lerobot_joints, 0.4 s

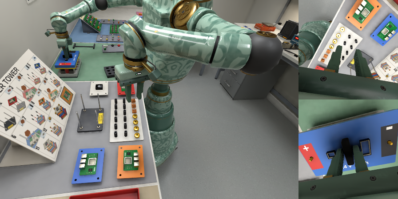R joints 79 35 -93 65 -122 89 14, 556 -276 964, 0 0 -100, -15 -99 0, 22. L joints 40 95 -36 133 127 -106 -6, 292 391 1125, 0 -1 -100, 98 19 0, 28. Torso joints 440. Base. Camera 407 806 1488, -29 -70 -65, -95 31 9
{"right_j1.pos": 78.8, "right_j2.pos": 34.5, "right_j3.pos": -93.3, "right_j4.pos": 64.6, "right_j5.pos": -122.2, "right_j6.pos": 89.3, "right_j7.pos": 13.6, "right_grip.pos": 20, "left_j1.pos": 39.8, "left_j2.pos": 95.1, "left_j3.pos": -36.2, "left_j4.pos": 132.8, "left_j5.pos": 127.3, "left_j6.pos": -106.0, "left_j7.pos": -5.7, "left_grip.pos": 25, "t1.pos": 439.6, "forward.pos": 0.0, "left.pos": 0.0, "turn_left.pos": 0.0}

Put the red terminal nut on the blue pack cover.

{"right_j1.pos": 83.5, "right_j2.pos": 41.4, "right_j3.pos": -94.2, "right_j4.pos": 75.0, "right_j5.pos": -122.2, "right_j6.pos": 93.7, "right_j7.pos": 12.6, "right_grip.pos": 20, "left_j1.pos": 39.8, "left_j2.pos": 95.1, "left_j3.pos": -36.1, "left_j4.pos": 133.0, "left_j5.pos": 127.3, "left_j6.pos": -106.0, "left_j7.pos": -5.4, "left_grip.pos": 25, "t1.pos": 439.7, "forward.pos": 0.0, "left.pos": -0.1, "turn_left.pos": 0.0}
